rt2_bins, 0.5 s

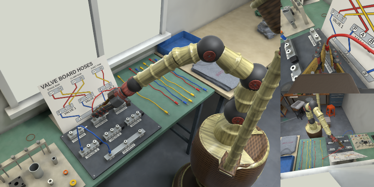R 686 314 99, 57 55 -61, 70 -71 1, 12. Base. Camera 23 892 1049, 39 -61 -69, -84 -54 -1

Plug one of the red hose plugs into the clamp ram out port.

0 128 128 121 128 128 128 255 128 128 128
